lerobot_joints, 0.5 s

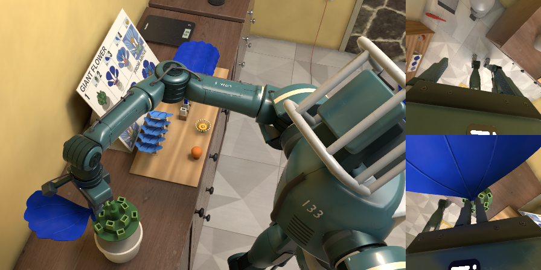R joints 98 25 -90 72 96 -95 18, 556 -133 283, 1 2 -100, 50 -87 -1, 11. L joints 104 56 -90 114 -78 97 -122, 407 235 297, 0 0 -100, 0 -100 0, 110. Torso joints 441. Base. Camera 466 447 1242, -17 -61 -78, -98 21 5
{"right_j1.pos": 98.2, "right_j2.pos": 25.2, "right_j3.pos": -89.5, "right_j4.pos": 72.2, "right_j5.pos": 96.0, "right_j6.pos": -94.7, "right_j7.pos": 17.7, "right_grip.pos": 10, "left_j1.pos": 104.4, "left_j2.pos": 56.4, "left_j3.pos": -90.4, "left_j4.pos": 113.5, "left_j5.pos": -78.1, "left_j6.pos": 97.3, "left_j7.pos": -122.1, "left_grip.pos": 100, "t1.pos": 441.1, "forward.pos": 0.0, "left.pos": 0.0, "turn_left.pos": 0.0}

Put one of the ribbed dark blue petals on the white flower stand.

{"right_j1.pos": 96.4, "right_j2.pos": 25.8, "right_j3.pos": -89.9, "right_j4.pos": 73.4, "right_j5.pos": 94.7, "right_j6.pos": -92.8, "right_j7.pos": 18.4, "right_grip.pos": 8, "left_j1.pos": 104.4, "left_j2.pos": 56.4, "left_j3.pos": -90.4, "left_j4.pos": 113.5, "left_j5.pos": -78.0, "left_j6.pos": 97.3, "left_j7.pos": -122.1, "left_grip.pos": 100, "t1.pos": 441.1, "forward.pos": -0.1, "left.pos": 0.0, "turn_left.pos": 0.0}
